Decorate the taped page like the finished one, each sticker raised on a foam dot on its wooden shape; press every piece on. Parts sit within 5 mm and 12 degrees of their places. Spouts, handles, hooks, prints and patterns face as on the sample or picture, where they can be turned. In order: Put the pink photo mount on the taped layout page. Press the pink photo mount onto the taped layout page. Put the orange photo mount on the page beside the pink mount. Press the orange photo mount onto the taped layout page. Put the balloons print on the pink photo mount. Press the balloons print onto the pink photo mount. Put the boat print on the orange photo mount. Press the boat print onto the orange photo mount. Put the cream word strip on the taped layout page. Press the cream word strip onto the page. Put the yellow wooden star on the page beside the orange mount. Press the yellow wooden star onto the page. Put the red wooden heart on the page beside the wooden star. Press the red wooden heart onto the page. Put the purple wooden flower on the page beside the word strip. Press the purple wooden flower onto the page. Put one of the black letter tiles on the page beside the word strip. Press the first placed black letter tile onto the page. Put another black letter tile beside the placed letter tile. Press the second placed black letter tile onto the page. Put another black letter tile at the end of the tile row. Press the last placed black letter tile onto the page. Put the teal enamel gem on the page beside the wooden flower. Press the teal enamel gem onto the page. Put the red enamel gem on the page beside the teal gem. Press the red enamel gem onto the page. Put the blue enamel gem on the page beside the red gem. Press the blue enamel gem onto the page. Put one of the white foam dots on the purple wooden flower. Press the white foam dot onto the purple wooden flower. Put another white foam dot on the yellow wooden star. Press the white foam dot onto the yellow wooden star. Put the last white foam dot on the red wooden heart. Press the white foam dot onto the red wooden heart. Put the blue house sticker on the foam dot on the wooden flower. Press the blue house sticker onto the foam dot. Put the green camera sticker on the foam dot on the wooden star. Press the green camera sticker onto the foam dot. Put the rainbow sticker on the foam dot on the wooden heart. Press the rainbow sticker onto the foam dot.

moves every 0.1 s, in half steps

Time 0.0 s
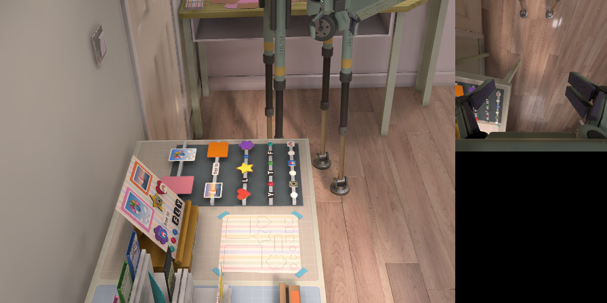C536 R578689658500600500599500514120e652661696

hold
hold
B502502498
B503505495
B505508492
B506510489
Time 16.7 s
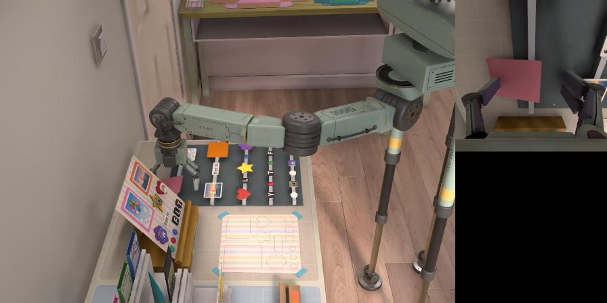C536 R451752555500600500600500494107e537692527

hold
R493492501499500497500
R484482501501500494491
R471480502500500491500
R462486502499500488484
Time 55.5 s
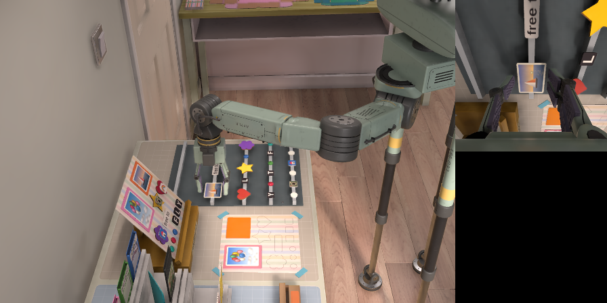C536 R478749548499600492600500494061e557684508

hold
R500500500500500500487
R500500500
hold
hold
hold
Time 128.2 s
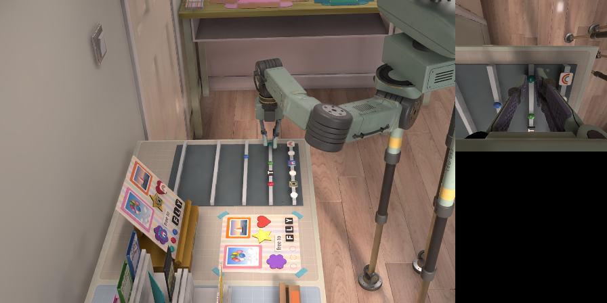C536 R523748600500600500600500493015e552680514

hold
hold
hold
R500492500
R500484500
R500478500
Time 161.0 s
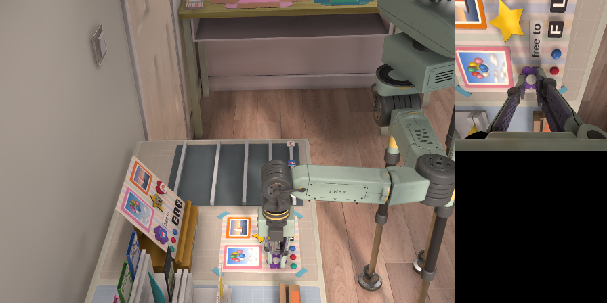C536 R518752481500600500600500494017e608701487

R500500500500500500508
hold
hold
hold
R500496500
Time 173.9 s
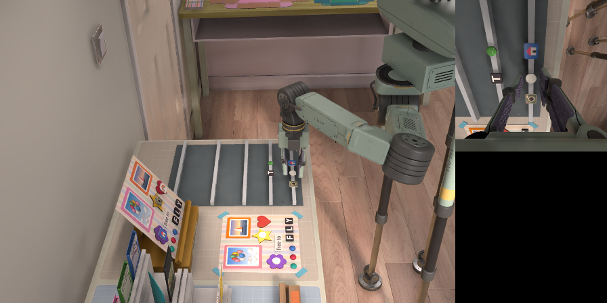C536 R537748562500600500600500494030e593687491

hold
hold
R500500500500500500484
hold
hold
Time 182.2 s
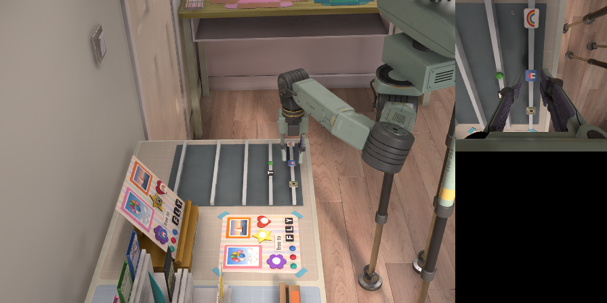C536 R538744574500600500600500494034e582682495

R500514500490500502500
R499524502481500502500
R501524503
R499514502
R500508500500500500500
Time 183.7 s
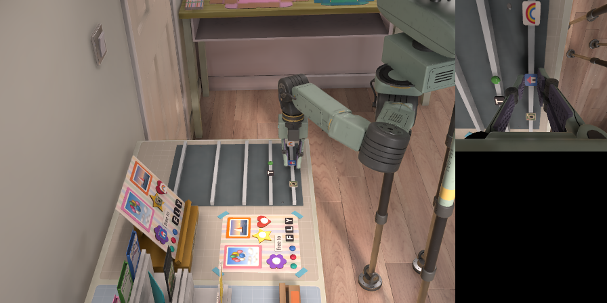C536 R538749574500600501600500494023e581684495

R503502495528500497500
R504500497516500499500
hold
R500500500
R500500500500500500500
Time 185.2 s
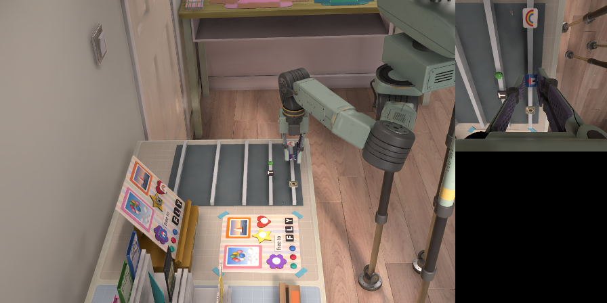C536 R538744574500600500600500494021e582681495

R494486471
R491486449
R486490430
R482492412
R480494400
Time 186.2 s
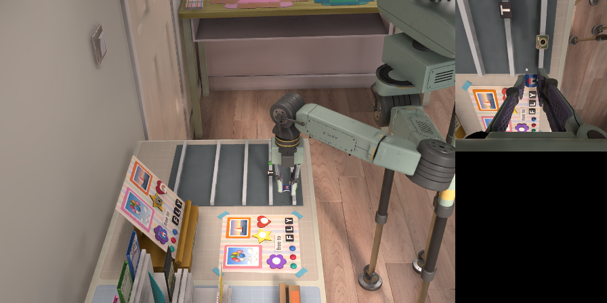C536 R529740531500600501600500494021e608691488

R478500397
R478502397
R479504398
R480504396
R479504398
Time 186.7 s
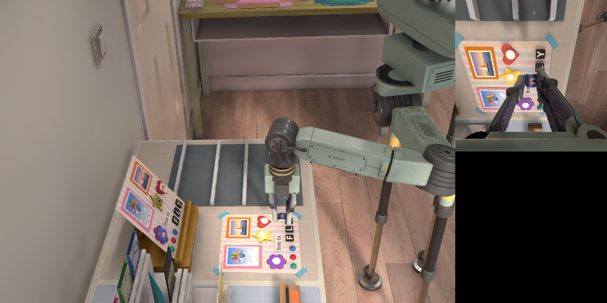C536 R523741504500600501600500494021e611694488

R479510402
R480516411
R484524431
R487530448
R491530472
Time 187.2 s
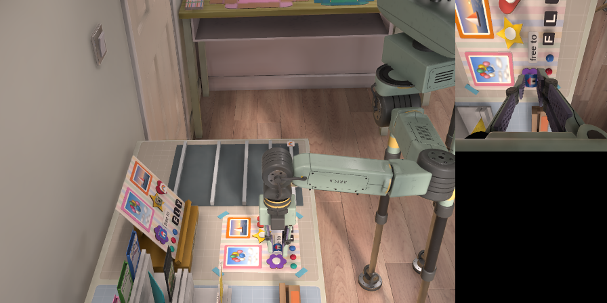C536 R519746482500600501600500494021e608697487

R494528489
R497522496
R500516500
R500510500
R500508500
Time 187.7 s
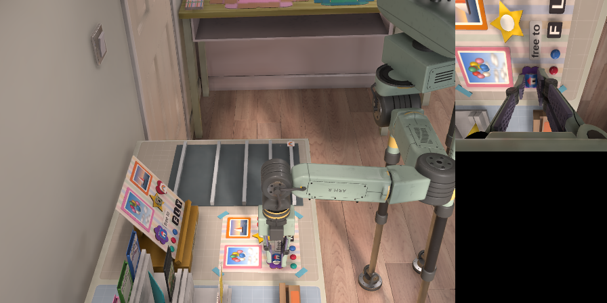C536 R519751481500600500600500494021e608700487

hold
hold
hold
R500500500500500500508
hold
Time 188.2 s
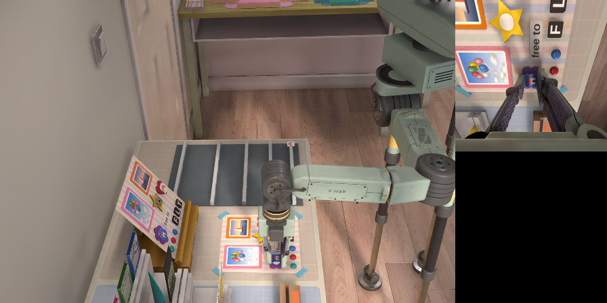C536 R518751481500600500600500494022e608700487

hold
hold
R500494500
R500486500
R500484500500500500479
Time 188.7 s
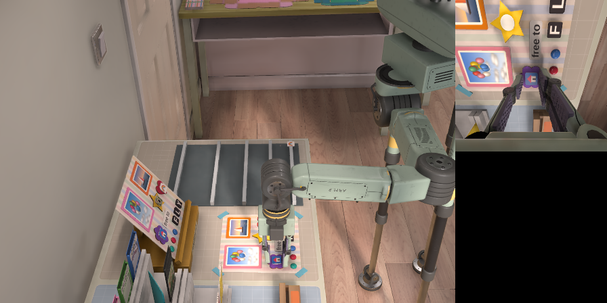C536 R518750481500600500600500494029e608699487

hold
hold
hold
hold
hold
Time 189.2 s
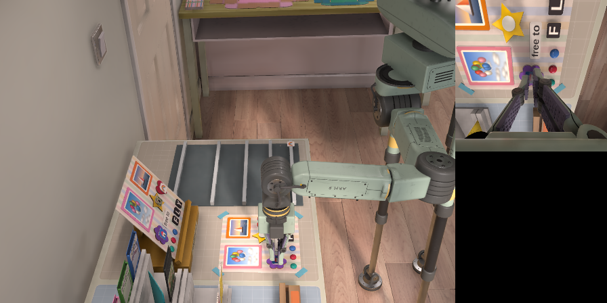C536 R518749481500600500600500494006e608699487

R500502500
R502506501
R504512500
R503516499
R500514500
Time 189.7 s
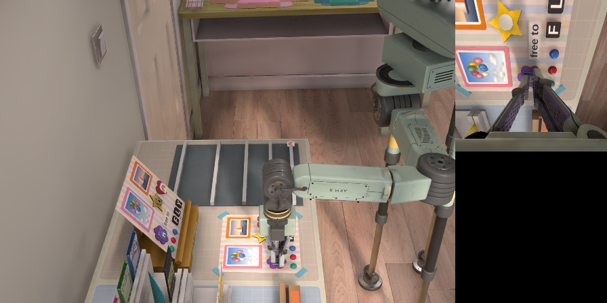C536 R519751481500600500600500494006e609700487

hold
hold
R500502500
R500492500
R501480503
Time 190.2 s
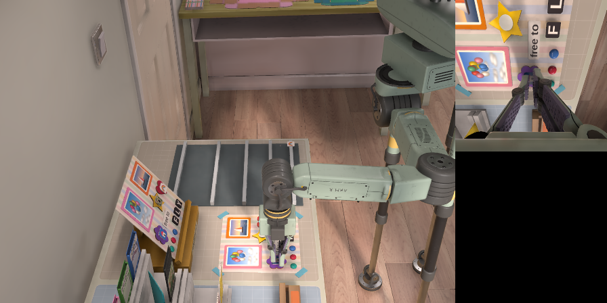C536 R519750481500600500600500494006e609700487

R501470507500500500528
R505464527
R511464547
R518470570e513490501
R520480589
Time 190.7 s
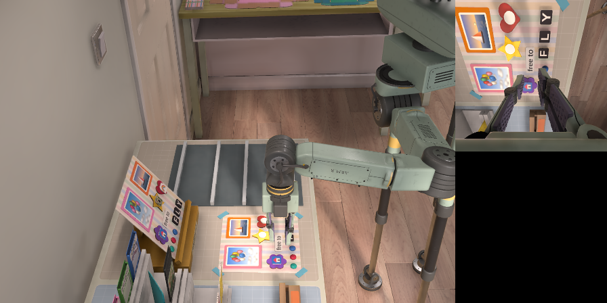C536 R522741493500600500600500494030e611695487

R522490599
R523496601
R523500601
R523500601
R524500604
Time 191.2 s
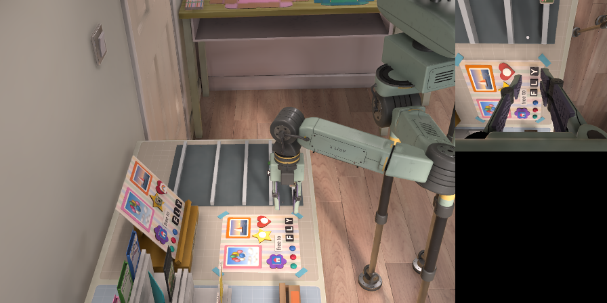C536 R529740519500600499600500494034e612693488

R524502604
R522504601
R521506596
R517508581
R516510569
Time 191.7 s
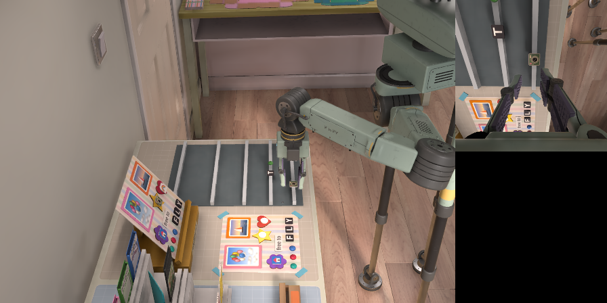C536 R534742544500600499600500494034e606690488

R511514547
R507516532
R503512517
hold
hold
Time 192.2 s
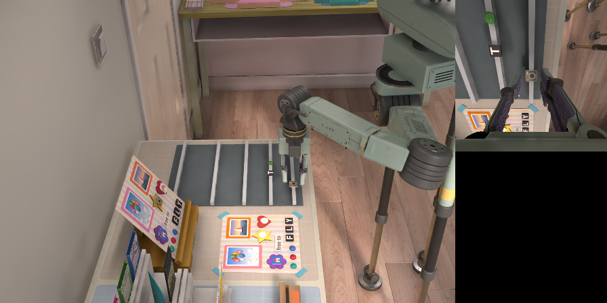C536 R536744550500600500600500494034e602690489

hold
R500512500491500500500
R501524503482500500500
R501524503486502502500
R500514500
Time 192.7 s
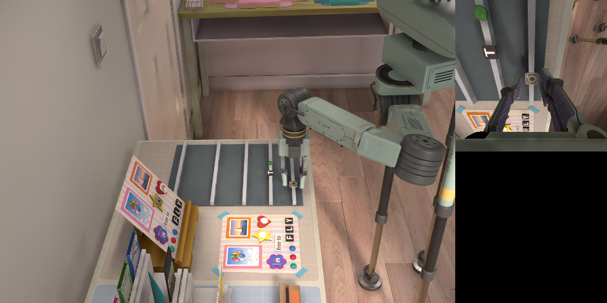C536 R536748550499600491600500493034e599688490

R500506500500500500500
hold
hold
R500500500500500500487
hold
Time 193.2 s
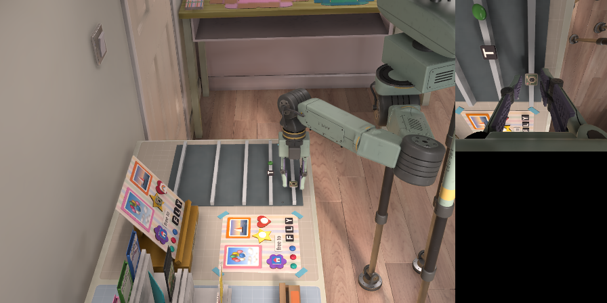C536 R536749550499600491600500493032e599688490

hold
hold
R500500500
hold
R500500500502500501500
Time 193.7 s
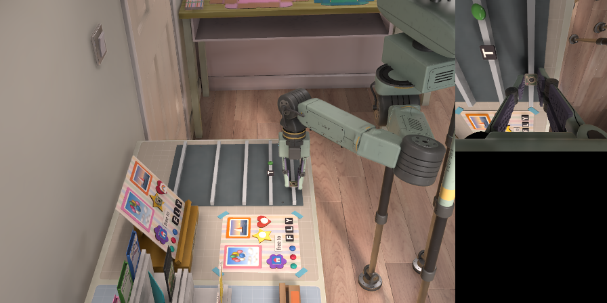C536 R536749550499600491600500493023e599688490

R501500498513500500500
R502502496525500498500
R503502495531500499500
R503502495528500497500
R504502497516500499500
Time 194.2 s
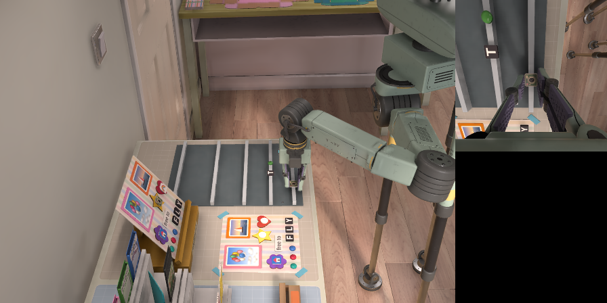C536 R536749549500599514600500493023e607698487

hold
hold
R502500501483500499500
R499500502469500501500
R499500506462500502500
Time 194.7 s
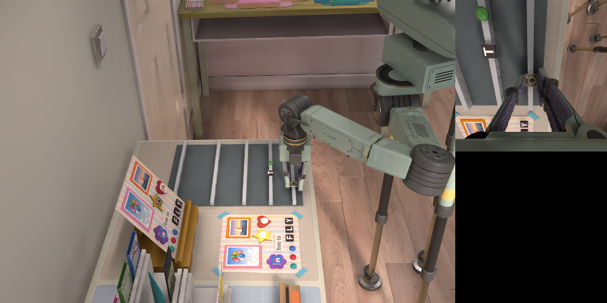C536 R536749550500600500600500494022e604694488

R502500505464500501500
R501500503478500501497
hold
R500500500500500500490
R500500500500500500505
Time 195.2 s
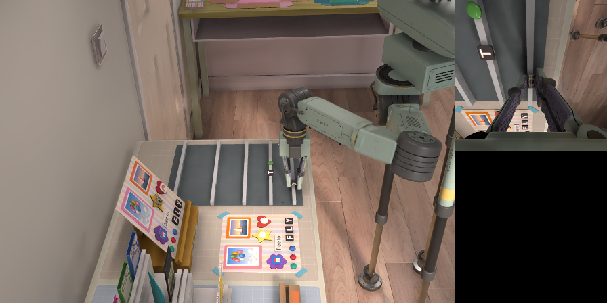C536 R536749550499599487600500494015e597686491

R500500500500500500505
hold
hold
hold
R501490498507500499500
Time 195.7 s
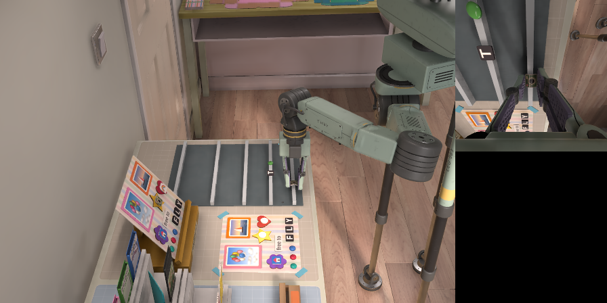C536 R537749550499599487600500493021e597686491

R501480498516500499500
R499474497520500500500
R501476498518500500500
R501484498
hold
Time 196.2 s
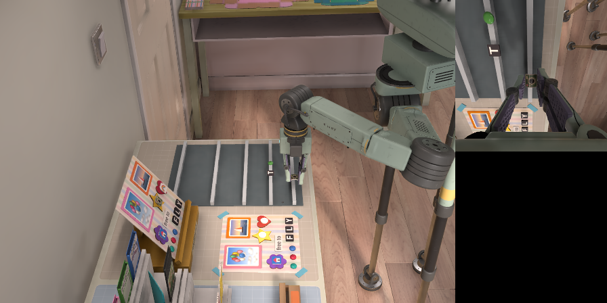C536 R537744550500600500600500494021e603690489

hold
hold
R493494488
R484488473
R474486452
R465490433
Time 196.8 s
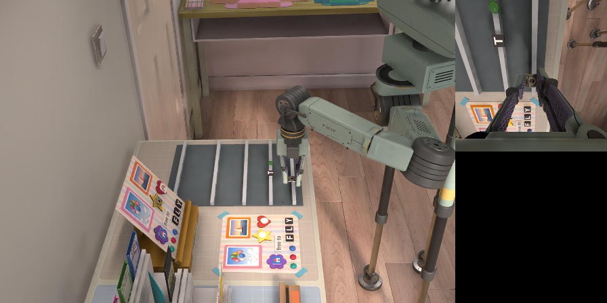C536 R533742544500600500600500494021e604690489

R457494418
R451496406500500500500
R446498402
R446502402
R451506406
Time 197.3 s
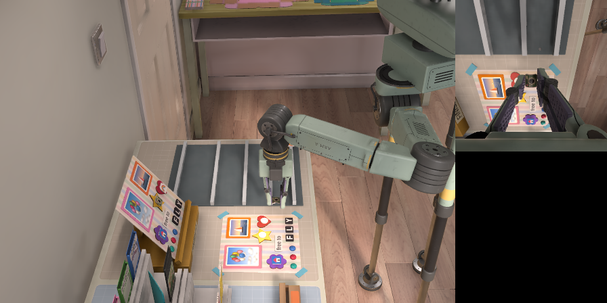C536 R520741520500600501600500493021e604693488

R456512415
R463522432
R473532450
R482532472
R491528487
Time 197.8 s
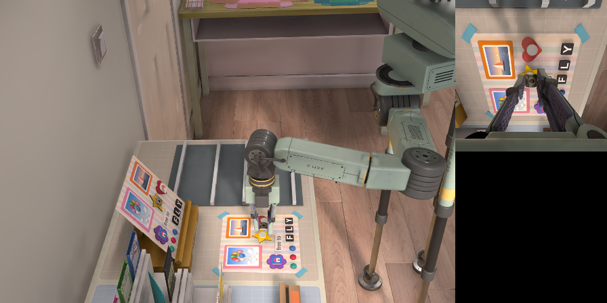C536 R512747504500600501600500493021e600696488

R497522496
R500516500
R500510500
R500508500
hold
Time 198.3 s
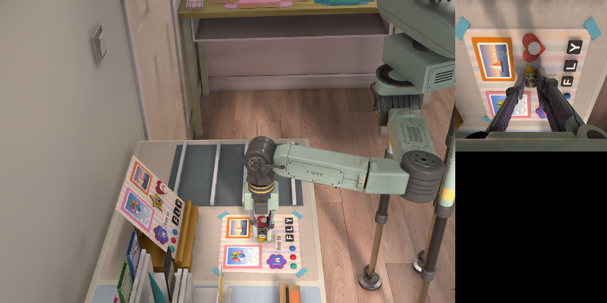C536 R511751503500600500600500493021e600698488

R500502500
hold
hold
R500500500500500500508
hold
hold
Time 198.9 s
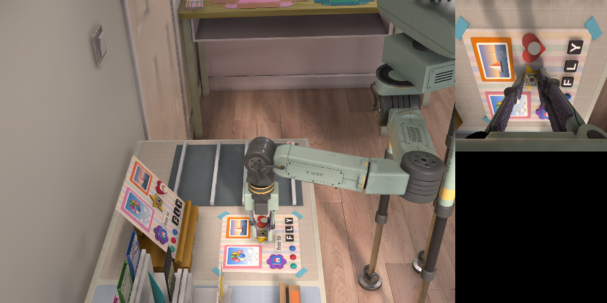C536 R511751503500600500600500493029e600698488

hold
R500494500
R500486500
R500484500500500500479
hold
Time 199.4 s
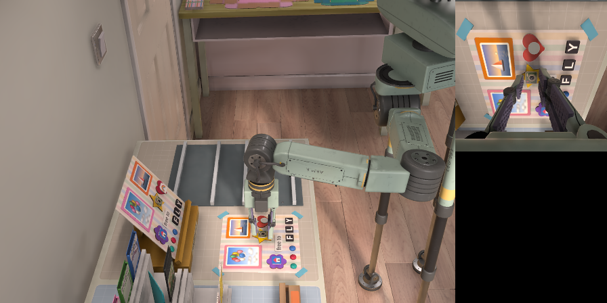C536 R511749503500600500600500493025e600697488

hold
hold
hold
hold
R502502501
R503506499
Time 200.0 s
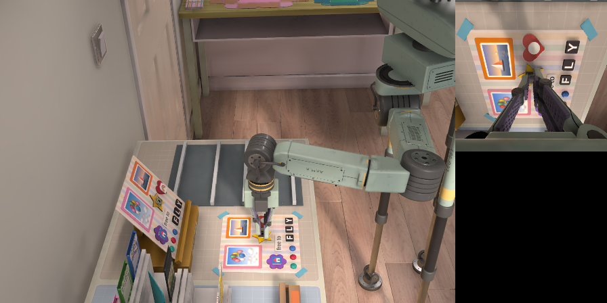C536 R511749503500600500600500493007e600697488

R503512499
R502516501
R500514500
R500512500
hold
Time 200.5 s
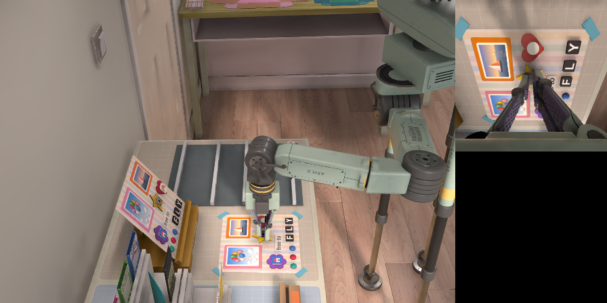C536 R512751503500600500600500493007e600698488

hold
hold
R500502500
R500492500
R501480503
R502470510500500500527
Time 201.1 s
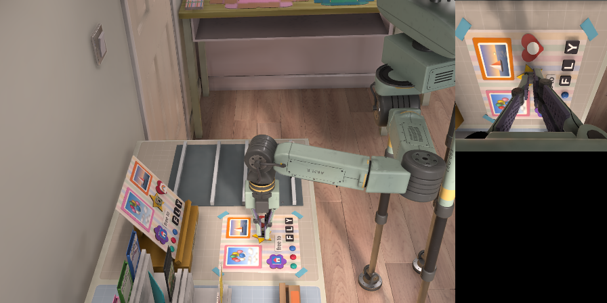C536 R512749503500600500600500493007e600697488

R507462528
R512462550
R522470576
R528480597
R530490607
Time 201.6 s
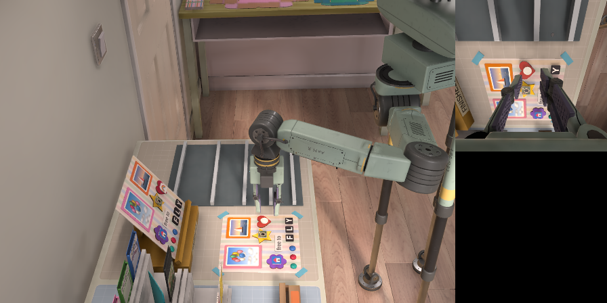C536 R516741519500600500600500493034e601692489

R528494606
R529496608
R530498607
R531500605
R530500607
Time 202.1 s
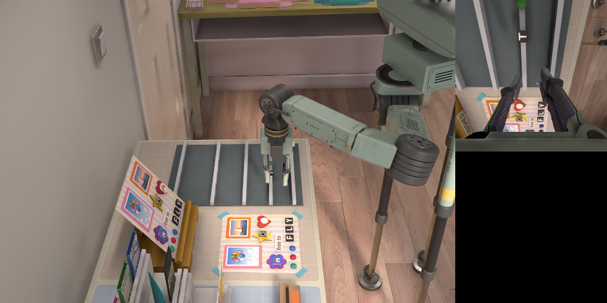C536 R524740547500600499600500494034e594687491

R527500608
R528502606
R529504608
R531504605
R529504604
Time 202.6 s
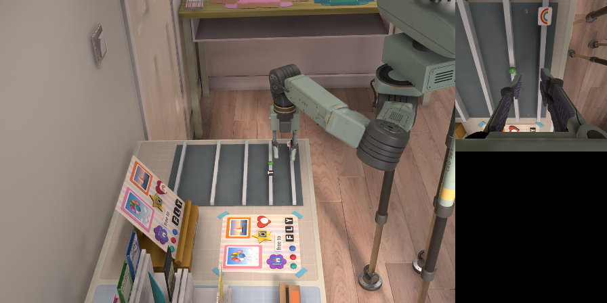C536 R533740576500600499600500493034e577680498

R525506598
R522508585
R519510573e439492540
R514514551e448516526
R509516533e457536515
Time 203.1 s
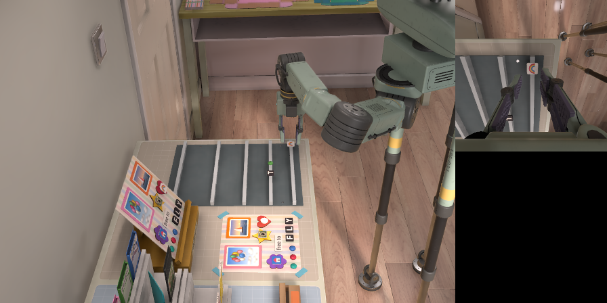C536 R539743596500600499600500494034e560677509

R503512517e475530506
Re491516500
hold
hold
R499514502491500500500
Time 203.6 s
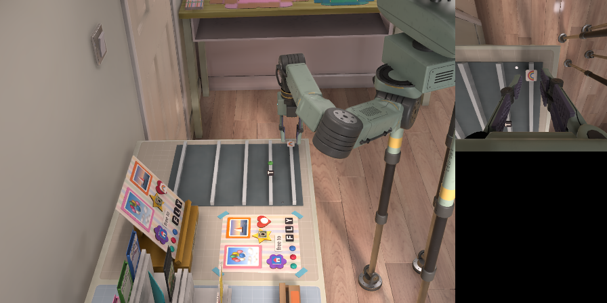C536 R539744599500600500600500493034e556681510

R501526503482500500500
R501524503484500501500
R500514500
hold
hold
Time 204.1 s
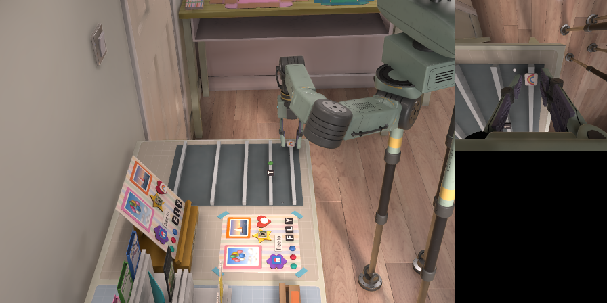C536 R539749599499600491600500493034e552678515

hold
R500500500500500500487
hold
hold
hold
hold
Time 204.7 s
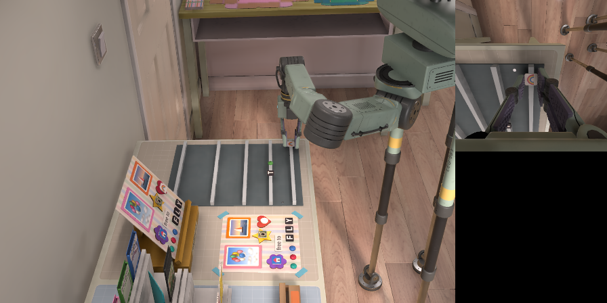C536 R539749599499600491600500494023e551678515

hold
R500500500509500500500
R501502498521500499500
R502502496529500498500
R503502495529500498500
